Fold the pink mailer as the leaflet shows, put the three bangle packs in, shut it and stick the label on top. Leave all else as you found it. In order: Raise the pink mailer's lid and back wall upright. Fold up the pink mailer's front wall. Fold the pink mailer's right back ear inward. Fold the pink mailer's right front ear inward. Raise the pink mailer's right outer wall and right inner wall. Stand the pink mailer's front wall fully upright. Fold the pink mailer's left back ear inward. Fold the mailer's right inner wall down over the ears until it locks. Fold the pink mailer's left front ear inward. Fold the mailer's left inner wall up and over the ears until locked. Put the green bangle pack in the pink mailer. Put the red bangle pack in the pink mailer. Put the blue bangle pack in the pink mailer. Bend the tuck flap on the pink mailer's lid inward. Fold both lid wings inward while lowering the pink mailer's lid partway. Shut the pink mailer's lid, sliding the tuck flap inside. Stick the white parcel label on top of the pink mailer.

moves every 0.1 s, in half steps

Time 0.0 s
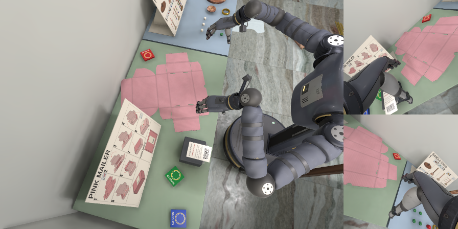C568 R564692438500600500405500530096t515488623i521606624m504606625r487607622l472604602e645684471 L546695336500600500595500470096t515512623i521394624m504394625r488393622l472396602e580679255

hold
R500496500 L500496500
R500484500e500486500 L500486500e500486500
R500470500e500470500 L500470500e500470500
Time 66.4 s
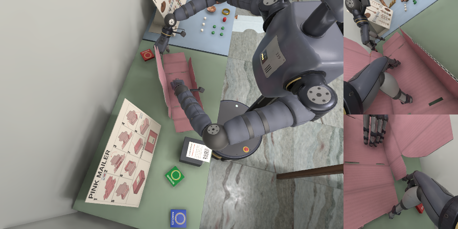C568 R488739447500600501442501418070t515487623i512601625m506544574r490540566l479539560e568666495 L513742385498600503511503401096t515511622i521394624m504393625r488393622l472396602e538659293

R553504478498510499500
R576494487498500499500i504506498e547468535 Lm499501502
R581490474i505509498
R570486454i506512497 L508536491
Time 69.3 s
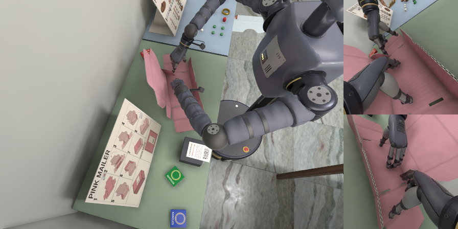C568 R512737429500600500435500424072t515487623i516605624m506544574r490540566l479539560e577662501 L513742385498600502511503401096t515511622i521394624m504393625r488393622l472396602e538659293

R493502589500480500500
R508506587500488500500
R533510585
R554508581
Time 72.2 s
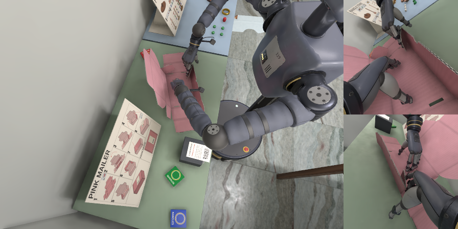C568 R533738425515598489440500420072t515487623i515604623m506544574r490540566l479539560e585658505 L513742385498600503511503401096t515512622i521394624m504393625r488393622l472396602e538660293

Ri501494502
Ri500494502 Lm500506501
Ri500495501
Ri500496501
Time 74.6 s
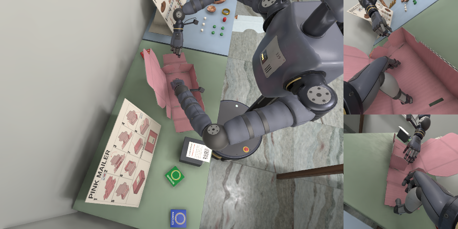C568 R513738453504599486490487401022t516521610i517572608m506544573r490541565l479539558e580662502 L513742385498600503511503401096t515512622i521394624m504394625r488393622l472396602e538660293

R466510510497476505500t501497497i500504498m500500501r500500501l500500501
R466510510497476505500i499506499
R466510510495474504500t500498498
R466510510495476504500i500501500
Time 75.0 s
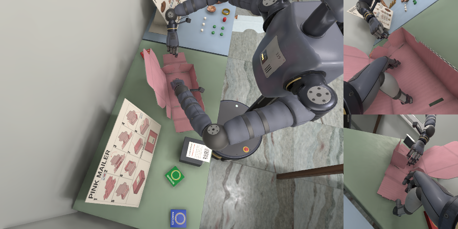C568 R506740455503599483510483402030t516516607i516578608m506544574r490540566l479539560e571667496 L513742385498600503511503401096t515512622i521394624m504394625r488393622l472396602e538660293

R477506507498484503500
hold
Lm499506502
R497504501
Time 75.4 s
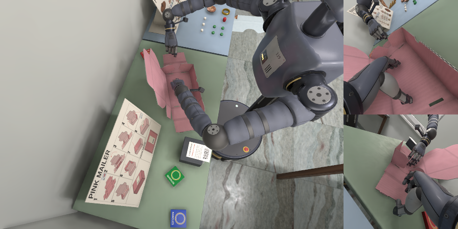C568 R505740455502599483515483403030t516516607i516578608m506544574r490540566l479539560e567668493 L513742385498600503511503401096t515512622i521394624m504394625r488393622l472396602e538660293

R496504500
hold
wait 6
Lm500506501
hold
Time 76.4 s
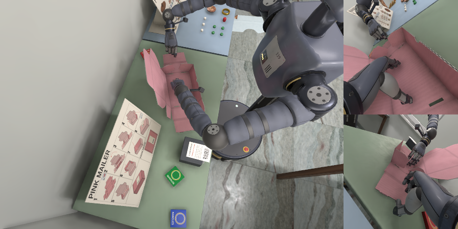C568 R504740455502599483515483403030t516516607i516578608m506544574r490540566l479539560e567668493 L513742385498600503511503401096t515512622i521394624m504393625r488393622l472396602e538660293

hold
Lm500506502
hold
Lm500506503
hold
hold
Lm500507503
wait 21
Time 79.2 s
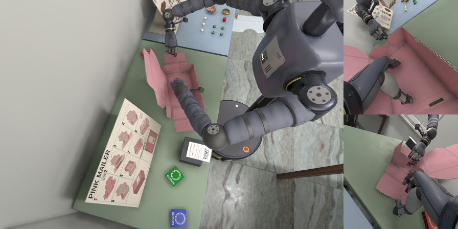C568 R504740455502599483515483403030t516516607i516578608m506544574r490540566l479539560e567668493 L513742385498600503511503401096t515512622i521394624m504394625r488393622l472396602e538660293

R497514501 L507540492
R497524501 L507544492
R497528501
R496528500 Lm500506503
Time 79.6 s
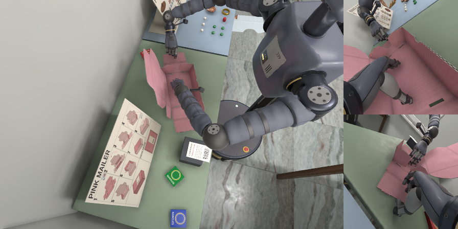C568 R505743455502599483515483403030t516516607i516578608m506544574r490540566l479539560e567670492 L513742385498600503511503401096t515513622i521394624m504394625r488393622l472396602e538660293

R496520495
R497508489
R498504487 L507544492
R497504486 L507544497
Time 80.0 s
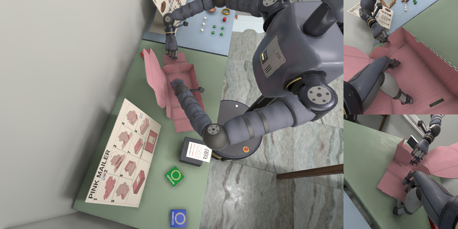C568 R505745453502599483514483402030t516516607i516578608m506544574r490540566l479539560e567671491 L513742385498600503511503401096t516513622i521394624m504394625r488393622l472396602e538660293

R497504486 L507544500m499505503
R499504483498498499500 L507544500
R498504485 Lm499503503
L507544497m499501502
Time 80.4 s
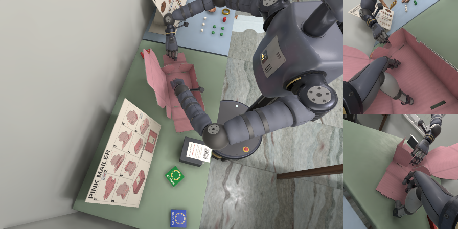C568 R505745452502599484515484402034t516512608i516578608m506544574r490540566l479539560e567671492 L513742386497600504511504401096t516514622i521394624m505397626r488393622l472396602e539660293

R497502486t499504499 Lm499500502
R497498486t499505498 Lm499499502
R497492486t499506498 Lm498497502
R498486485t499507497
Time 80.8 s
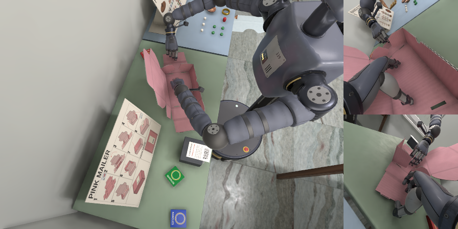C568 R505744452502599484515484402034t516512609i516578608m506544574r490540566l479539560e567670492 L513742386498600504511504401096t516515621i521394624m505398626r488393622l472396602e539660293

R497486482 Lm498496502
R497486482t499508496 Lt502494501m498495501
R498486480t499509496 Lm498494501
R497488477t499509495 Lm498493501
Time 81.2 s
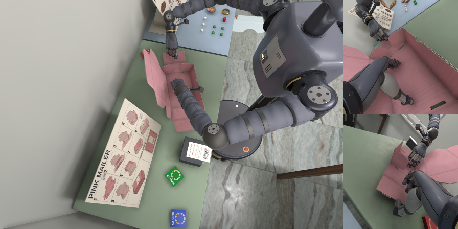C568 R506739451502599484515484402031t516515607i516578608m506544574r490540566l479539560e568669494 L513742386498600504511504401096t516514621i521394624m504397625r488393622l472396602e539660293

R498490476 Lt502494501m498492501
R498492473
R498492468 Lm498491501
R500492465t499503498e495492501
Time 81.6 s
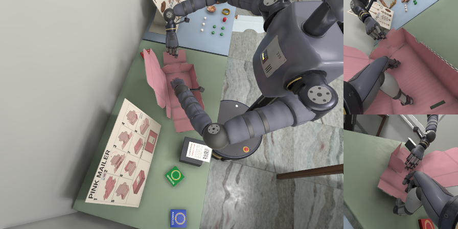C568 R506735450501599484515484402028t516518606i516578608m506544574r490540566l479539560e569667495 L513742386498600504511504401096t516514621i521394624m504397625r488393622l472396602e538660294

R500494465 Lm498490501
R500498465t499502499 Lm498489501
Rt499501499
R496516491t499499500 Lm498489500
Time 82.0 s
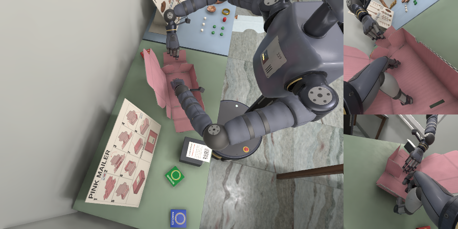C568 R507732444502599484515484403026t515520605i516578608m506544574r490540566l479539560e569665495 L513742386497600504511504401096t516513622i521394624m504396626r488393622l472396602e539660293

R490508524t500498500 L507544492m498489499
R485502552t500497501 L507546488m497489499
R487520556t500497501 L507546488m498489499
R489544542t500497501
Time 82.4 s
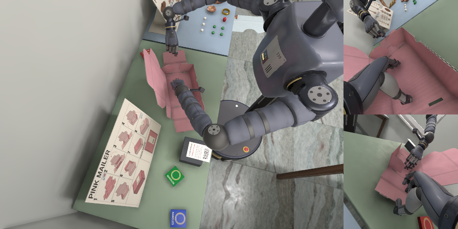C568 R505735453502598483515483403029t515517607i516578608m506544574r490540566l479539560e568666495 L513742385498600502511503401096t515510622i521394624m503389626r488393622l472396602e539660293

R490560524 Lm498491499
R494562510 Lm499497500
R495540504 Lt504498501m499500500
Lm499501501
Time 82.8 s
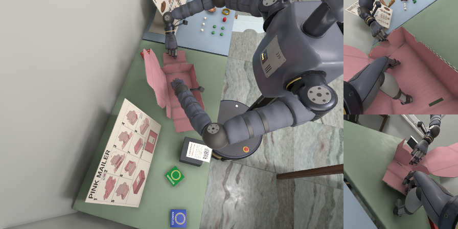C568 R505745456502598483515482403030t515516607i516579608m506544574r490540566l479539560e566671491 L513742385498600501511502401096t515511622i521394624m503386624r488393622l472396602e538659294

Lm500503501
Lm500504501
Lm500506501
R496504500 Lm500507502
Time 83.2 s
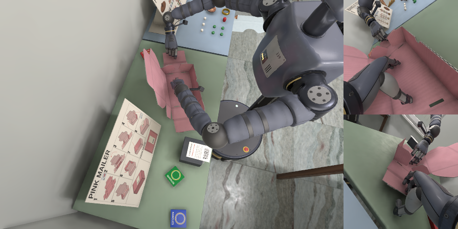C568 R505745456502598483515483403031t515516607i516579608m506544574r490540566l479539560e566671491 L513742385498600501511501401096t516512622i521394624m503387623r488393622l472396602e538660294

Lm500508503
L507542488m500509503
Lm501511503
Lm501512503
Li499500500m501513503
Lm501514504
Lm501516504
Lm501517504
Lm501518504
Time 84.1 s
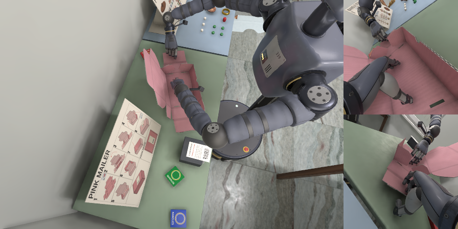C568 R505745456502598483515483403030t515516607i516579608m506544574r490540566l479539560e566671491 L513742386498600502511502401096t516512622i521394624m504388624r488393622l472396602e538660294

Lm501519504
Li501500500m501520504
Lm501521504
Lm501522504
Lm501523504
Lm501524504
Lm501525503
hold
Lt503495501i500499500m501526503
Lm501527503
Lm502528503
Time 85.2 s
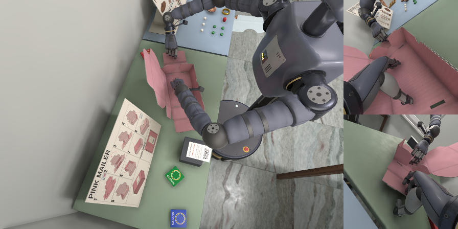C568 R505745456502598483515483403031t515516607i516579608m506544574r490540566l479539560e566671491 L513742386498600503511503401096t516513622i521394624m504391625r488393622l472396602e538660294

hold
Lm501526502
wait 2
Lm501521502
hold
